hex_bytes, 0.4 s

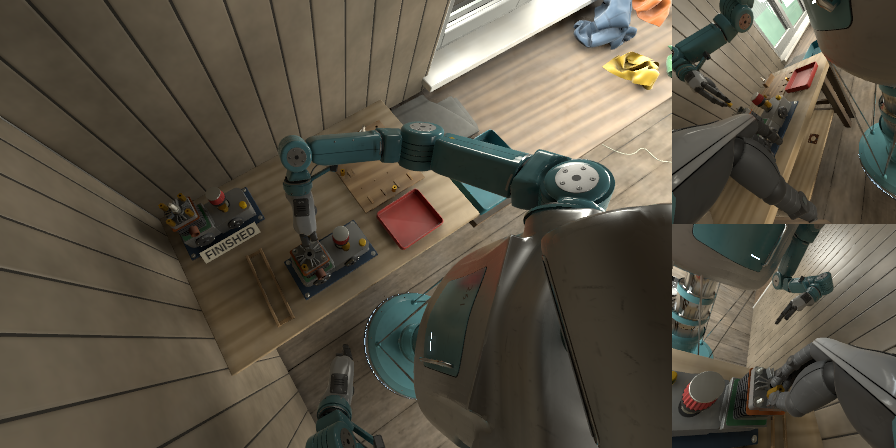R -86 759 255, 0 100 -9, 4 -9 -100, 6, tips 15 34 124, 24 54 125, 6 56 126. L -4 819 -68, 0 100 0, -5 0 -100, 64, tips 15 7 124, 15 -100 125, 7 -44 75. Base. Camera 993, -3 94 35, 100 3 0

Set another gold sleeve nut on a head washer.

8097FC82A800800800FFF7FF7E080C80C80F8087FE81280B80080080080080080053A800800800800800800800800800800800800
